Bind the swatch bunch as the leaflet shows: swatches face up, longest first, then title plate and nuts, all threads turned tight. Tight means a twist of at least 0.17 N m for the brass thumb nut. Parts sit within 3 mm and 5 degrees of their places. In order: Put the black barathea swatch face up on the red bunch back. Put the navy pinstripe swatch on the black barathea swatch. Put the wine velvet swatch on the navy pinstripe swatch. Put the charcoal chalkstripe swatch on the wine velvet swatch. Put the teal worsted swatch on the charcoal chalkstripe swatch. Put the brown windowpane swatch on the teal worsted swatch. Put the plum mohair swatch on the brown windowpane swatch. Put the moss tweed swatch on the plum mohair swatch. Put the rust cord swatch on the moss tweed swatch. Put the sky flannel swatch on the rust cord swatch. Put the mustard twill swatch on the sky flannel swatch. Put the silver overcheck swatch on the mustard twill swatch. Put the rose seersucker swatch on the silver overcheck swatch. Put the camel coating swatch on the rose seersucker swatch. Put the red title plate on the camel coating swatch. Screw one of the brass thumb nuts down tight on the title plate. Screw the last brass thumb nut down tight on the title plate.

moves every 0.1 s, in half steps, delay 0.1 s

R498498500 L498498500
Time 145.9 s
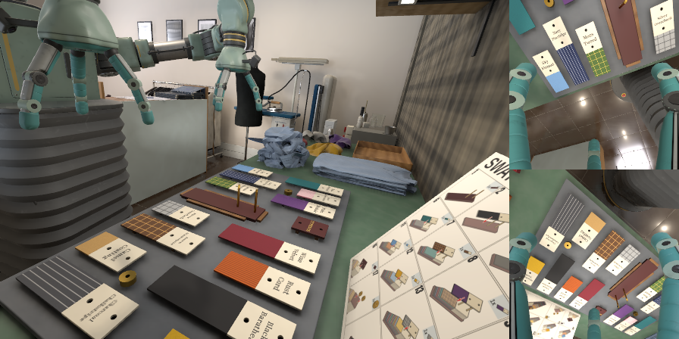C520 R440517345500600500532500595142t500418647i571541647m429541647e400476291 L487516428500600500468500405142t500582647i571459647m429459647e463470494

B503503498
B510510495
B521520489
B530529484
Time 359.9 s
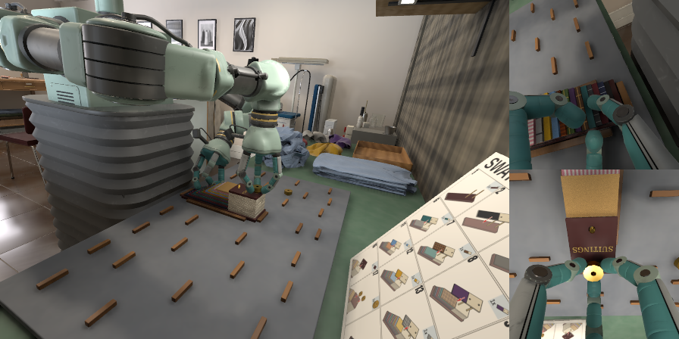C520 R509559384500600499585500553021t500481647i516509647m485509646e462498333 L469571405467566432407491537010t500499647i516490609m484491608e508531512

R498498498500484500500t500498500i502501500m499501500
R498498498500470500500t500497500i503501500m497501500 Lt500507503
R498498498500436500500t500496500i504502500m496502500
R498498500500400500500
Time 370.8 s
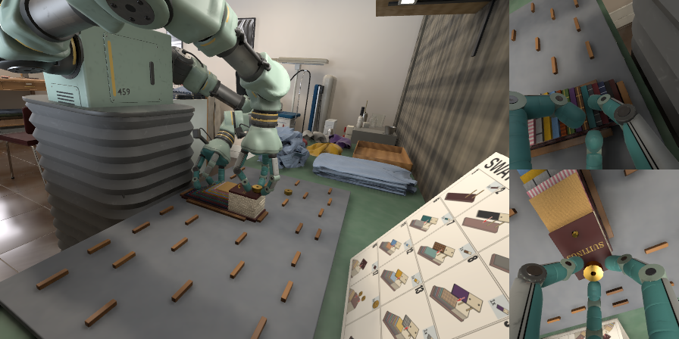C520 R509559384500600500599500516030t500477646i520512647m480512646e463472339 L469571405467566432407491536009t500500646i516490609m484491608e508531512

R498498498500516500500t500504500i495497500m504498500
R498498498500530500500t500504500i496498500m504498500
R498500500500568500500t500499500i496498500m504498500
R498500500500606500500t500499500i500501500m504497500
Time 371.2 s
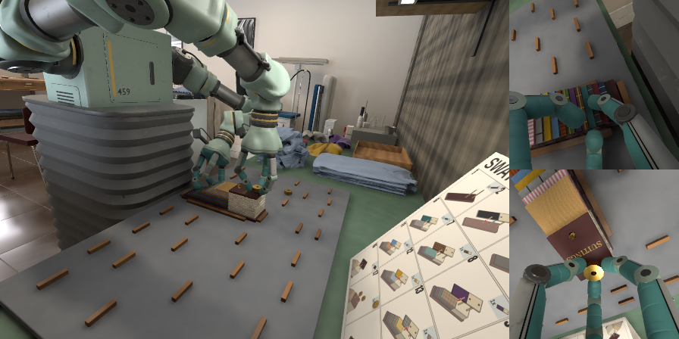C520 R509559384500600500600500496022t500480647i516509647m484510647e463473339 L469571405467566432407491536009t500500646i516490609m484491608e508531512

R498500498500632500500t500503499i497499499m502498499
R498500498500640500500t500507498i492496496m506495496
R496498500500642500500t500510496i488493494m510492494
R498498500500642498500
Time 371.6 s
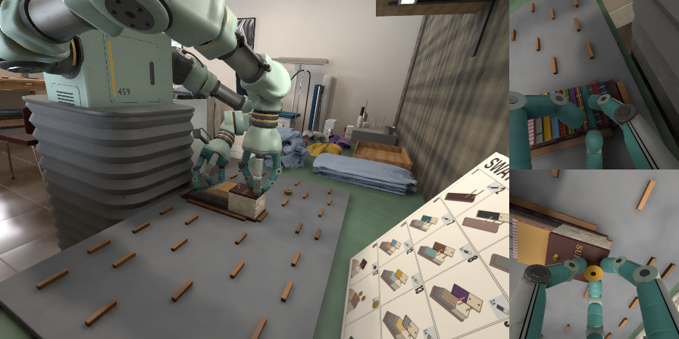C520 R509560384499600500563500423020t500481646i515508646m486510646e463474338 L469571405467566432407491536009t500500646i516490609m484491608e508531512

R498498500500642498500m510493494
R498498500500640498500 Lt500505503
R498498500500642500500e500524492
R498498500500642500500i489495495
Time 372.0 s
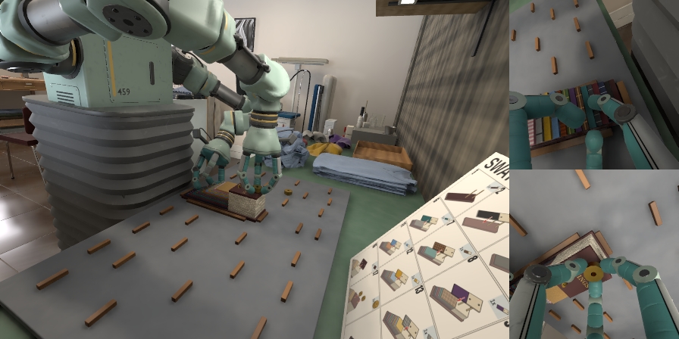C520 R509560384500600500481500402019t500482646i515508646m486510646e463477337 L469571405467566432407491536009t500500646i516490609m484491608e508531512

R500498500500642500500
R500498500500642500500
R500498500500642500500
R500496500500642498500
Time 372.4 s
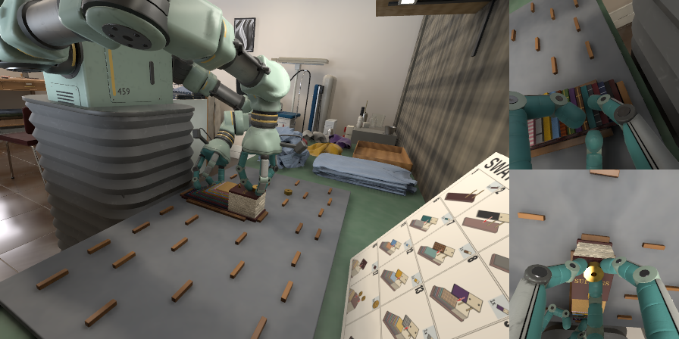C520 R509560384500600500412500453019t500482646i515509646m486511646e463481336 L469571405467566432407491536010t500499646i516490609m484491608e508531512

R500498498500642498500
R500498498500642500500
R500498498500642500500 Lt500506503
R500498498500642500500
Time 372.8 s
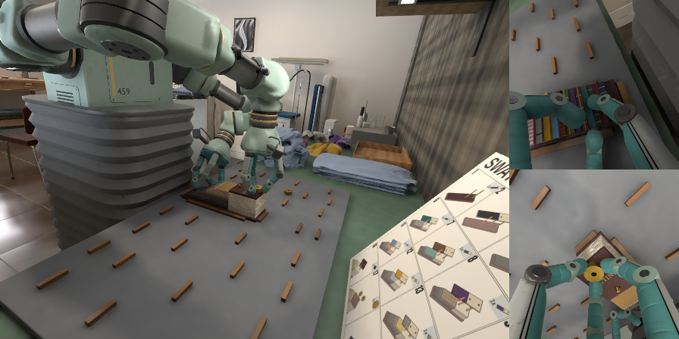C520 R509560384500600500408500539019t500482646i515509646m486511646e463484334 L469571405467566432407491536010t500499646i516490609m484491608e508531512

R500498498500642500500
R500498498500642500500
R500498498500642500500
R500498498500642500500
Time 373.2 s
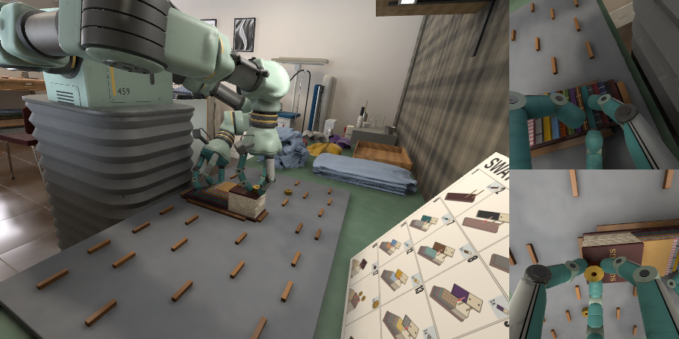C520 R509560384500600500472500596019t500482646i515509647m486511646e462489333 L469571405467566432407491536009t500500646i516490609m484491608e508531512

R498498498500642500500
R498498498500642500500
R498498498498642500500t500507497i488495494m509493495 Lt500505503
R498498498498634500500
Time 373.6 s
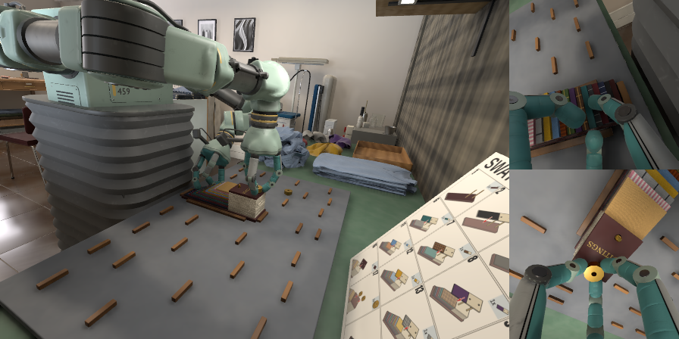C520 R509560384500600500557500582019t500482646i515509647m486511646e462494333 L469571405467566432407491536009t500500646i516490609m484491608e508531512

R498498500500592500500
R498498498500546500500
hold
hold
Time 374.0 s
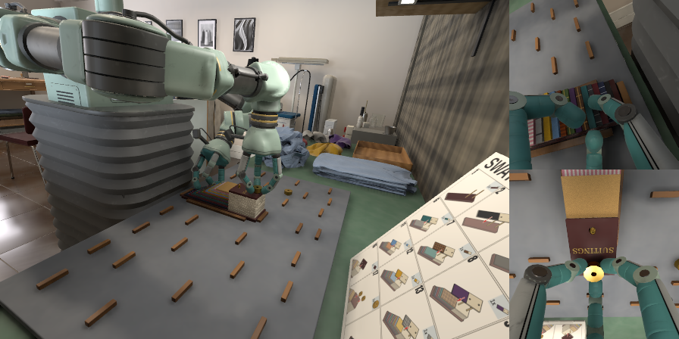C520 R509560384500600500585501552019t500482646i515509646m486511646e462497333 L469571405467566432407491536009t500500646i516490609m484491608e508531512

hold
R498496498500496498500t500504499i494498497m505497498
R498496498500492498500t500501500i500499500m501500500 Lt500504504
R498498498500484500500t500498500i501501500m499501500
R498498500500470500500t500497500i502501500m498501500
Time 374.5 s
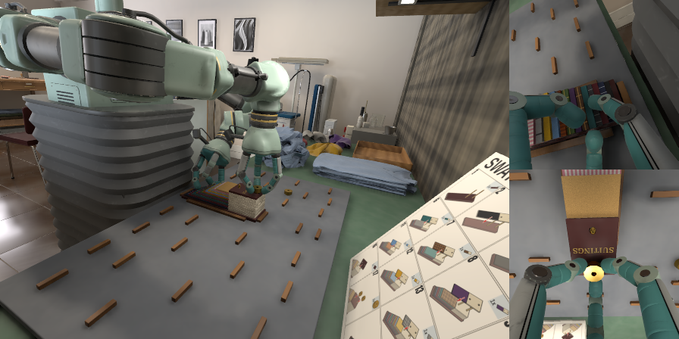C520 R509560384500600500583500555021t500481646i516510647m485511647e462497333 L469571405467566432407491537010t500499646i516490609m484491608e508531512

R498498500500436500500t500496499i503501499m497501499
R498498500500400500500t500497500i502501500 Lt500506503
R500498498500376500500t500499500
R500498498500370500500i502501500m498500500 Lt500507503
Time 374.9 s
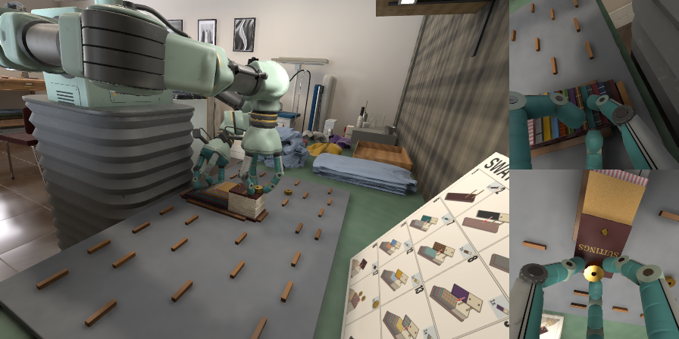C520 R509560384500600499552500586028t500477646i518511646m483512646e462493333 L469571405467566432407491537010t500499647i516490609m484491608e508531512

R498498498500368500500t500499500i502501500m498500501
R498498500500366500500m498500501
R498498500500366500500
R498498500500366500500m499500500
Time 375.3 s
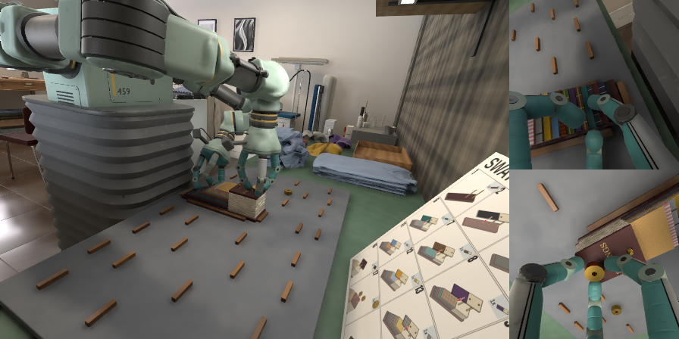C520 R509560384500600500472500596031t500476646i520512646m481512647e462488334 L469571405467566432407491536009t500500646i516490609m484491608e508531512

R498498498500368500500
R498498498500368500500
R498498498500368500500t500500501
R498498498500366500500
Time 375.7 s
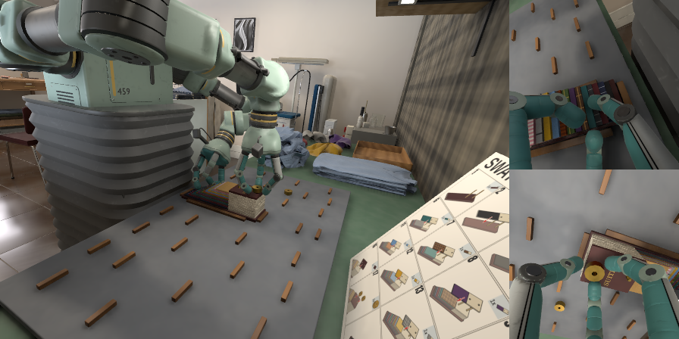C520 R509560384500600500410500544031t500476646i520512647m480512646e463483334 L469571405467566432407491536009t500500646i516490609m484491608e508531512

R498498498500366500500
R498498498500366500500
R500498500500368500500
R498498500500368500500
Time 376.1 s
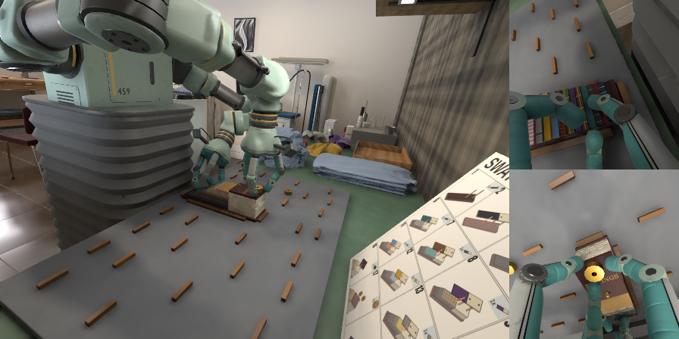C520 R509560384500600500407500462031t500476647i520512647m480512646e463480336 L469571405467566432407491536009t500500646i516490609m484491608e508531512

R498498500500366500500
R498498498500366500500
R498498498500366500500
R498498498500374500500
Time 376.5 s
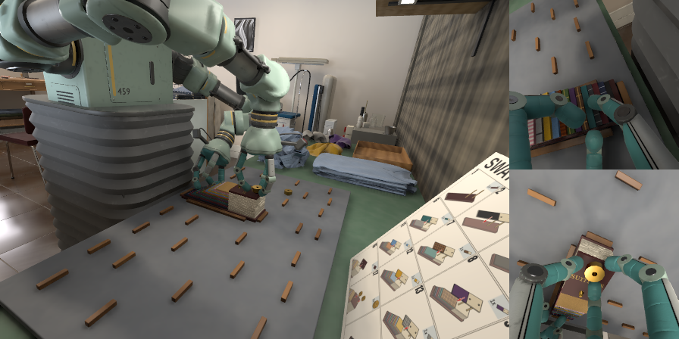C520 R509560384500600500466500406031t500476647i520512647m480512646e463477337 L469571405467566432407491536009t500500646i516490609m484491608e508531512

R498498498500414500500
R498498498500458500500
hold
hold
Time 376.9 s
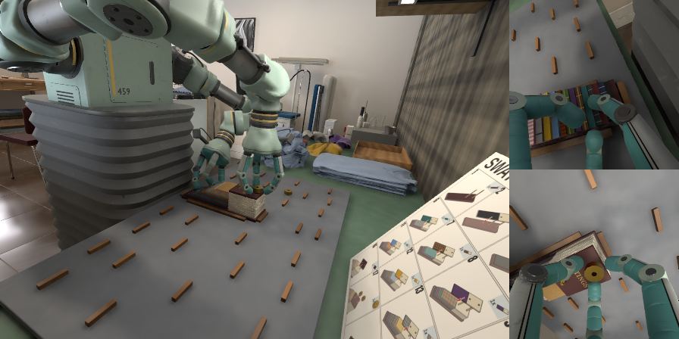C520 R509560384500600500514500401031t500476647i520512647m480512646e463476337 L469571405467566432407491536009t500500646i516490609m484491608e508531512

hold
R498498500500502500500t500506500i496497500m504497500 Lt500507503
R498498500500506500500
R498498500500514500500t500506500i496498500
R498500498500530500500t500506500i495498500m504497500 Lt500506503
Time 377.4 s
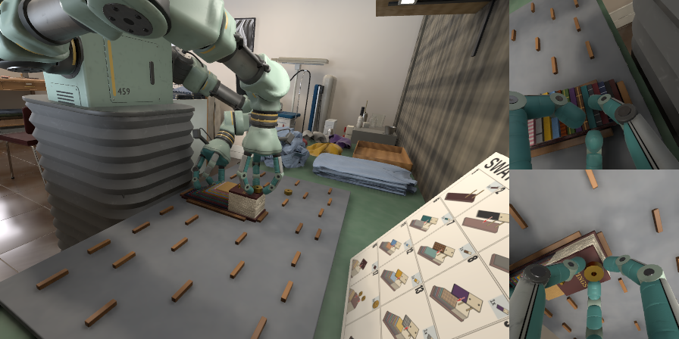C520 R509560384500600500512500401024t500481647i518510647m483510647e463476338 L469571405467566432407491536009t500500646i516490609m484491608e508531512

R498500498500568500500t500501499i496498500m500499500
R498500498500606500500t500503499i498499499m502499499 Lt500505504
R498500498500632500500t500506497i494497497m506496497 L498518502t500505504
R498500498502640500500t500510496i490495495m510494495 Lt500505504
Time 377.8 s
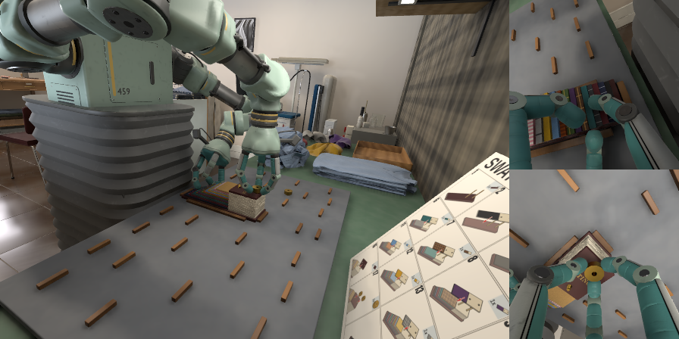C520 R509560384500600500466500406021t500482647i517509647m484510647e463477337 L469571405467566432407491536009t500500646i516490609m484491608e508531512

R498498498500642500500t500510495i488494494m511492494
R498498498500642500500
R498498500500642500500
R498498500500642500500t500509496e498528492
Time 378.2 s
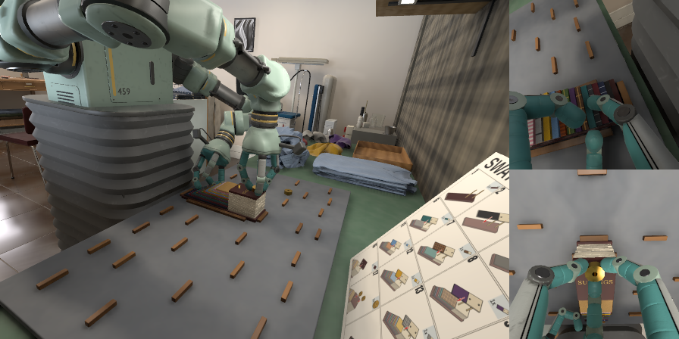C520 R509560384500600500406500467019t500483647i516508646m485510646e463480335 L469571405467566432407491536010t500499646i516490609m484491608e508531512

R498498500500642500500 Lt500507504
R498498500500642500500
R498498500500642500500
R498498500500642500500
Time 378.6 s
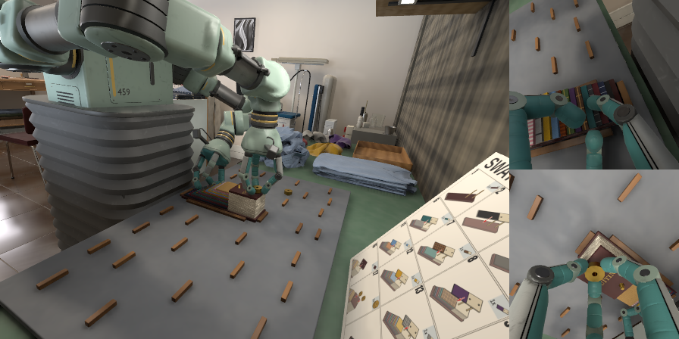C520 R509560384500600500415500552019t500483647i516508647m485510646e462485334 L469571405467566432407491536010t500499646i516490609m484491608e508531512

R498498500500642500500 Lt500508505
R498498500500642500500
R498498500500642500500i488496494m509493495
R498498500500642500500
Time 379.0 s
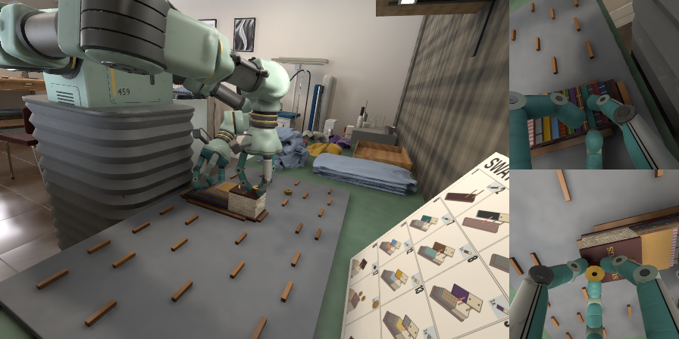C520 R509560384500600500487500599019t500483647i516508646m485510646e462490333 L469571405467566432407491536010t500499646i516490609m484491608e508531512

R498498500500642500500
R500498500500634500500 Lt500509504
R500498500500594500500
Lt500509505
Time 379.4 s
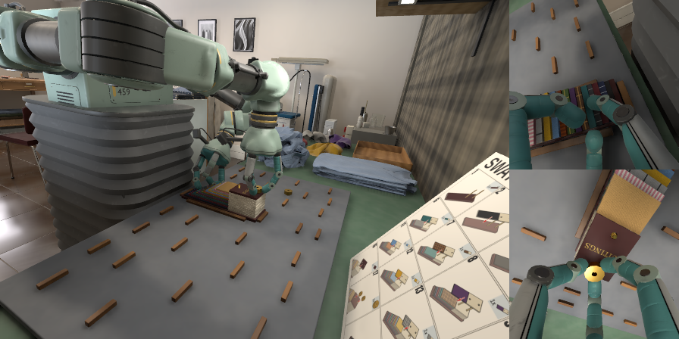C520 R509560384500600500566500575019t500483647i516508646m485510646e462495333 L469571405467566432407491536010t500499646i516490609m484491608e508531512

Lt500509505
hold
Rm508492495
Rt500507497i490497496m506494497
R500498500500496500500t500502499i497499499m502498499
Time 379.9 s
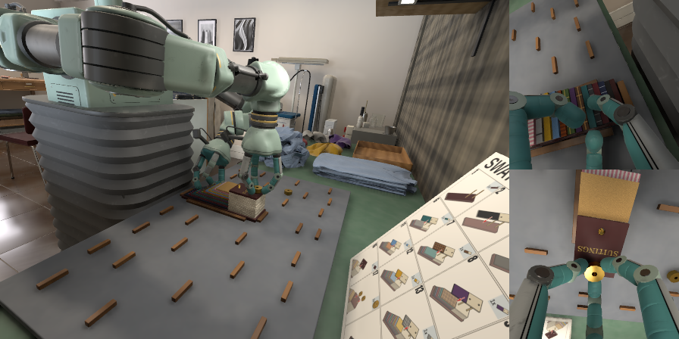C520 R509560384500600500574500567019t500483647i516508646m485509646e462495333 L470571405467566432407491536010t500499646i516490609m484491608e508531512

R500498500500492500500t500499500i501500500m500501500 Lt500510505
R500498500500484498500t500498500i502501500m498501500
R498498500500472498500t500497500i503502500m497502500
R498498500500436500500t500496500i503503500m496502500
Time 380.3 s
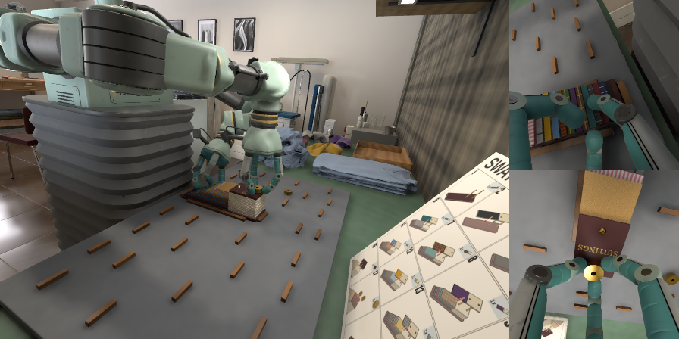C520 R509560384500600500568500574024t500480647i518509646m483510646e462495333 L470571405467566432407491536010t500499646i516490609m484491608e508531512

R498498498500398500500t500496499
R498498498500374500500
R498498498500366500500i501501500
R498498498500364500500m499500500
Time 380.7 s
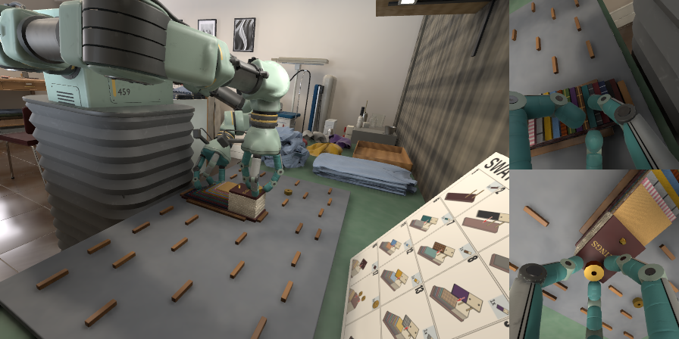C520 R509560384500600500504500600031t500476646i521511647m480512646e462490333 L470571405467566432407491536009t500500646i516490609m484491608e508531512

R498498500500364500500i500501500
R498498498500364500500
R498498498500364500500
R498498498500364500500
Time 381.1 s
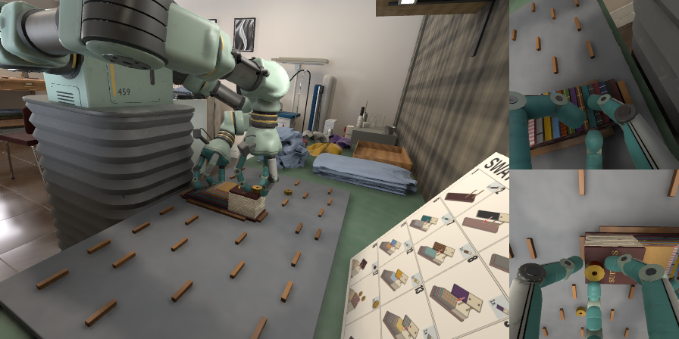C520 R509560384500600500428500569032t500476646i520512647m479512646e462485334 L470571405467566432407491536009t500500646i516490609m484491608e508531512

R498498500500364500500
R498498498500364500500 Lt500509505
R498498498500364500500
R498498498500364500500
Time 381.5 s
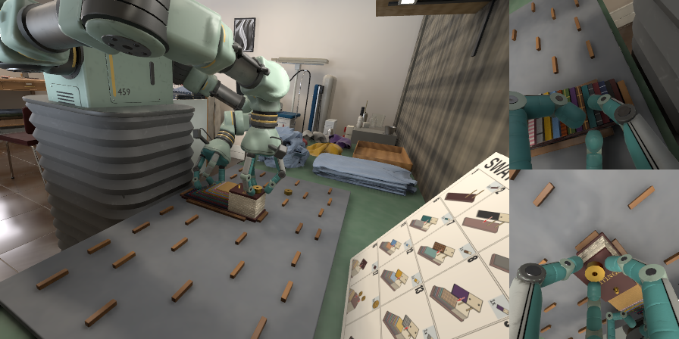C520 R509560384500600500400500491032t500476646i520512647m479512646e463481335 L470571405467566432407491536009t500500646i516490609m484491608e508531512

R498498500500362500500
R498498500500362500500
R498498500500364500500
R498498498500364500500
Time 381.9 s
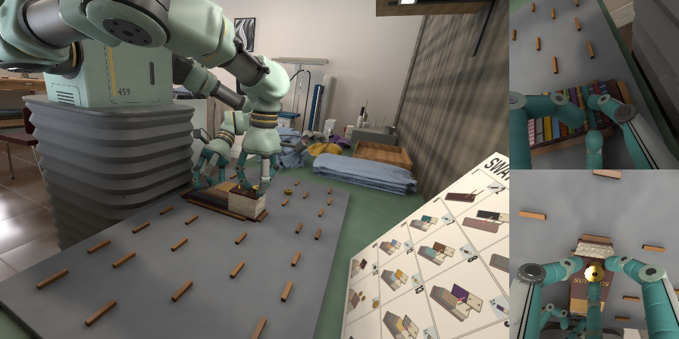C520 R509560384500600500442500419032t500476646i520512647m479512646e463478337 L470571405467566432407491536010t500500646i516490609m484491608e508531512

R498498498500364500500
R498498498500364500500
R498498500500372502500
R498498498500410500500
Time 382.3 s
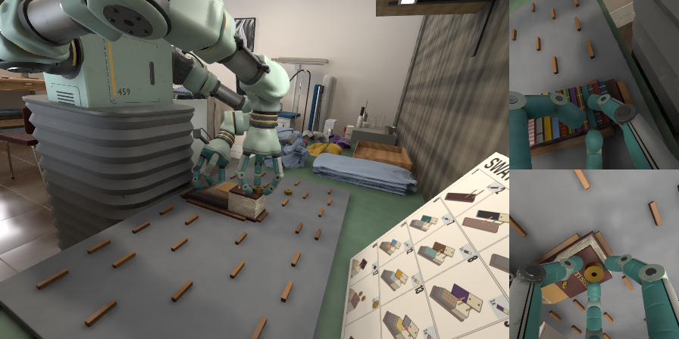C520 R509560384500600500522500402032t500476646i520512647m479512646e463475338 L470571405467566432407491536010t500499646i516490609m484491608e508531512

hold
hold
hold
hold
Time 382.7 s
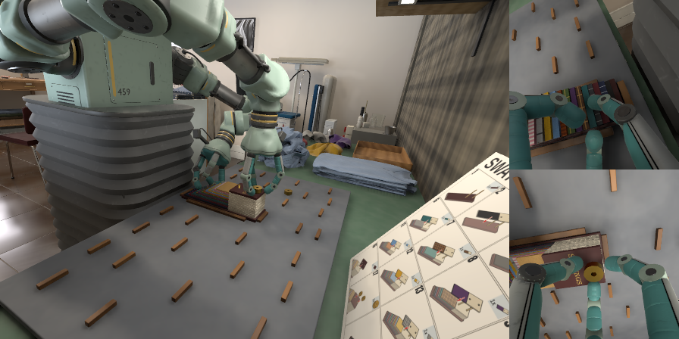C520 R509560384500600500540500408032t500476646i520512647m479512646e463475338 L470571405467566432407491536010t500499646i516490609m484491608e508531512

Rt500504500i496497500m504498500
hold
Ri496497500m504498500
Rt500504500i495498500m504498500
Rt500504500i495498500m504497500
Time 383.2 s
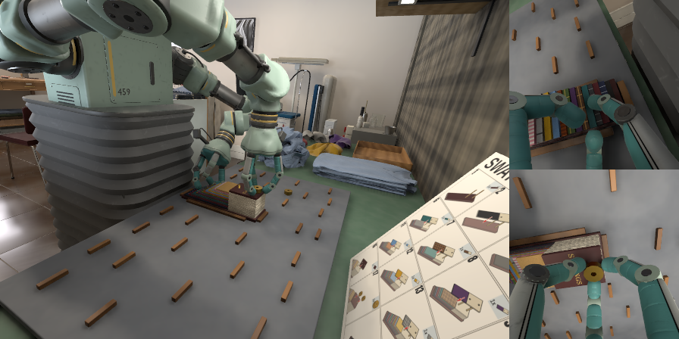C520 R509560384500600500540500408022t500481646i516509647m483510647e463475338 L470571405467566432407491536010t500499646i516490609m484491608e508531512

Ri499500500m500499500
Rt500504498i493496496m507496496
Rt500513493i481489488m519489488
Rt500522487i471483479m529484479
Rt500523486i470483477m530483478
R498496500500518500500i471483478
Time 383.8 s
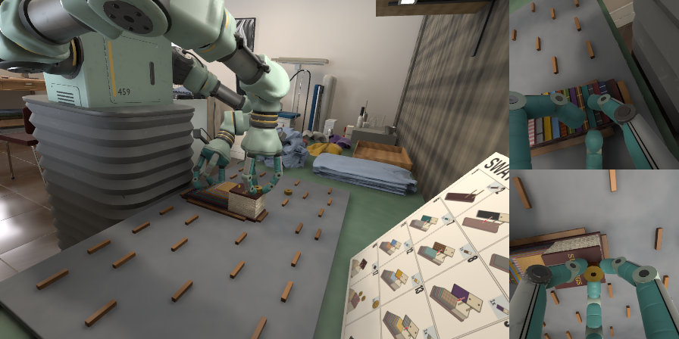C520 R509560384500600500540500408018t500483645i514508646m485508646e463475338 L470571405467566432407491536010t500500646i516490609m484491608e508531512

R498496500500550500500t500522487
R498496500500580500500
R498496498502594500500
R498496500502578500500
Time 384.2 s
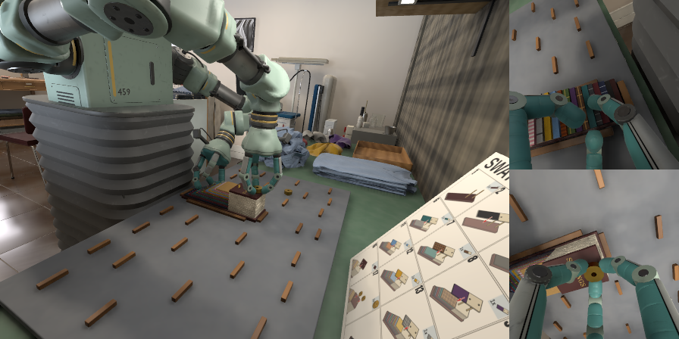C520 R509560384500600500508500400018t500483645i515507646m487510645e463476337 L470571405467566432407491536010t500499646i516490609m484491608e508531512

R498496500500546500500i469486478m526481480
hold
hold
R498496498500502500500
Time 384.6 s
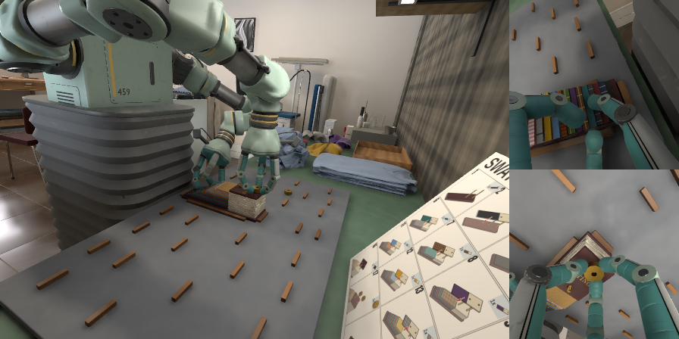C520 R509560384500600500480500402018t500483645i515507646m487510645e463477337 L470571405467566432407491536009t500500646i516490609m484491608e508531512

hold
Ri468487478m526480480
R498496498500516500500
R498496498500546500500
